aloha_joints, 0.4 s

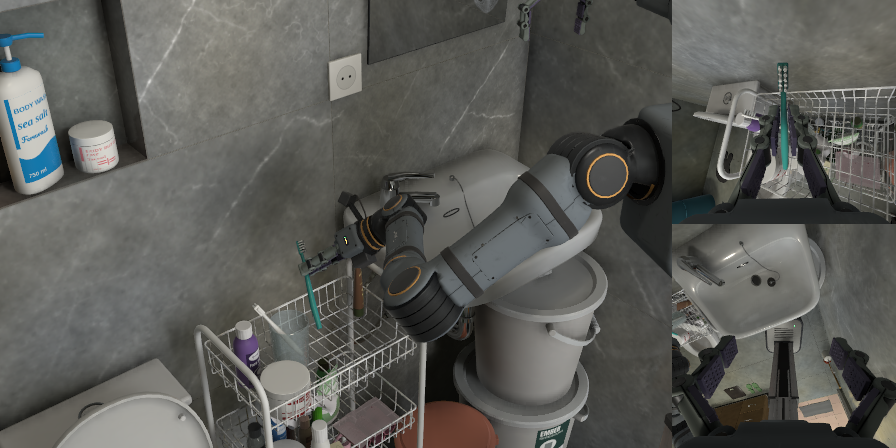R joints 111 -21 3 8 -113 23, 606 13 1316, 0 0 -100, 0 -100 0, 106. L joints -18 56 111 0 -78 49, 448 555 965, 37 70 -61, 50 -70 -50, 10. Torso joints 799. Camera -830 784 1874, 83 -18 -53, -23 -97 -3
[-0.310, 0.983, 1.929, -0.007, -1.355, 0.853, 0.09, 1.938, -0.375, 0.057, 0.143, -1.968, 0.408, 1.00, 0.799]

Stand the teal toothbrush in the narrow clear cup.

[-0.333, 0.932, 1.878, -0.412, -1.366, 1.521, 0.00, 1.937, -0.375, 0.059, 0.142, -1.968, 0.408, 1.00, 0.799]
